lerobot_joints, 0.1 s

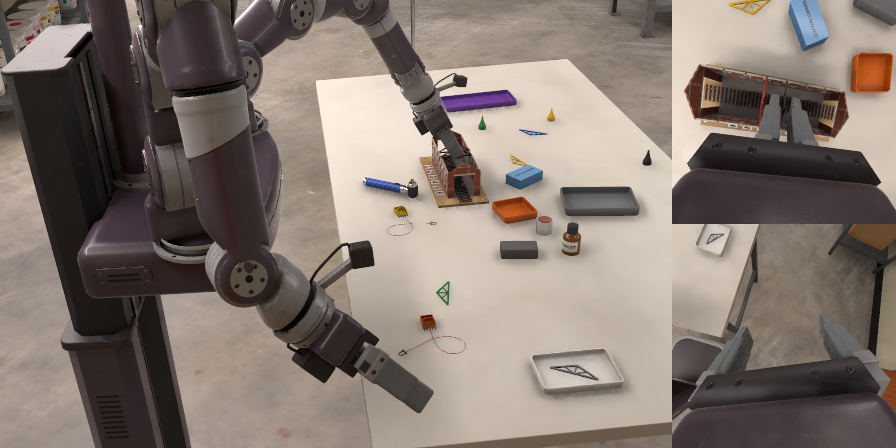R joints 70 19 19 129 90 40 -8, 301 -435 1059, 67 5 -74, 41 -85 32, 94. L joints 47 66 14 66 56 23 87, 498 552 883, 47 3 -88, 7 -100 1, 15. Torso joints 802. Base. Camera 271 -1141 1660, -3 87 -49, 100 0 -6
{"right_j1.pos": 70.5, "right_j2.pos": 18.9, "right_j3.pos": 18.8, "right_j4.pos": 128.7, "right_j5.pos": 89.9, "right_j6.pos": 40.5, "right_j7.pos": -7.9, "right_grip.pos": 100, "left_j1.pos": 47.0, "left_j2.pos": 65.8, "left_j3.pos": 14.0, "left_j4.pos": 65.9, "left_j5.pos": 56.1, "left_j6.pos": 22.9, "left_j7.pos": 86.8, "left_grip.pos": 16, "t1.pos": 802.1, "forward.pos": 0.0, "left.pos": 0.0, "turn_left.pos": 0.0}

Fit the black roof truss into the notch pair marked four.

{"right_j1.pos": 70.5, "right_j2.pos": 18.9, "right_j3.pos": 18.8, "right_j4.pos": 128.7, "right_j5.pos": 89.8, "right_j6.pos": 40.5, "right_j7.pos": -7.8, "right_grip.pos": 100, "left_j1.pos": 46.9, "left_j2.pos": 65.7, "left_j3.pos": 13.9, "left_j4.pos": 66.0, "left_j5.pos": 55.9, "left_j6.pos": 22.8, "left_j7.pos": 87.1, "left_grip.pos": 16, "t1.pos": 802.1, "forward.pos": 0.1, "left.pos": -0.1, "turn_left.pos": 0.0}
